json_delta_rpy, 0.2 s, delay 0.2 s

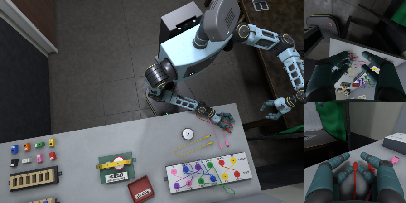R 467 98 26, 82 54 -21, 55 -83 0, 23, tips 19 -20 131, 19 20 131, -19 11 131, -19 -12 131. L 503 260 168, 0 -38 -93, 100 0 0, 30, tips 19 23 131, 19 -23 131, -19 -24 131, -19 23 130. Base. Camera 344 -422 1209, -21 13 -97, 50 87 0

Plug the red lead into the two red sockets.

{"right": {"position": {"x": -0.2, "y": -0.5, "z": 22.1}}, "left": {"position": {"x": 0.3, "y": 0.1, "z": -0.2}}}
